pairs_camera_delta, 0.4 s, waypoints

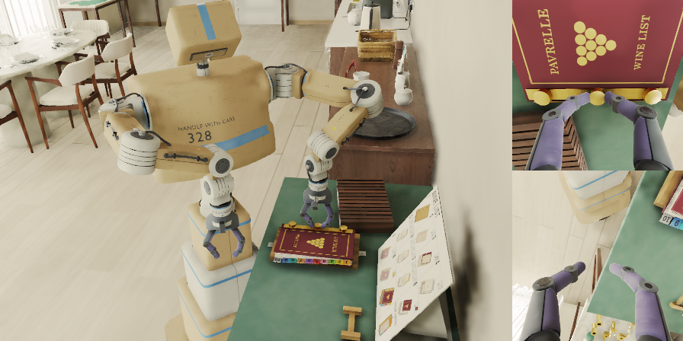R -88 241 1378, 5 87 49, 100 -8 3, 36, tips 0 -27 146, 0 26 147. L 205 181 1584, 5 87 49, -98 -5 19, 17, tips 0 17 144, 0 -17 145. Base. Camera 1007, -6 -87 -48

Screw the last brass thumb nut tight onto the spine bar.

R: position x=+0 y=+0 z=+0 rotation rx=+0.0 ry=+0.0 rz=-0.1 thumb thumb_x=+0 thumb_y=-1 thumb_z=+0 index index_x=+0 index_y=+1 index_z=+0 | L: position x=+0 y=-1 z=+0 rotation rx=+0.9 ry=+20.3 rz=+10.9 grip=-15 thumb thumb_x=+0 thumb_y=-22 thumb_z=-11 index index_x=+0 index_y=+34 index_z=-19 | base forward=+0 left=+0 turn_left=+0.0
